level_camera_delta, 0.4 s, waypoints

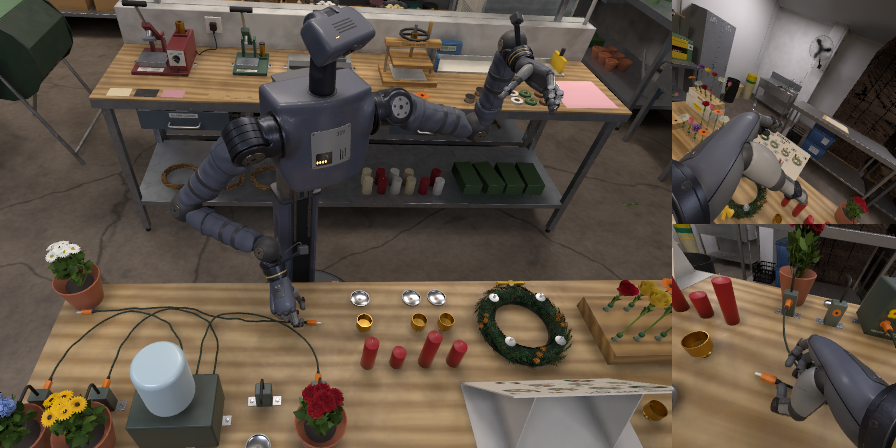R -22 1076 696, 49 87 0, 0 1 -100, 16, tips 17 26 107, 17 69 108, 6 44 74, -10 41 66, -22 39 60. L 496 509 961, -46 40 -79, -80 20 56, 96, tips 15 12 123, 21 -106 124, 4 -106 125, -13 -107 122, -28 -104 102. Base. Camera 1114, 5 71 71, 100 -7 0

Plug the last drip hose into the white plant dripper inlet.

R523537498499502501501i500500500m500500500r500500500l500500500 L500500500 B500500500
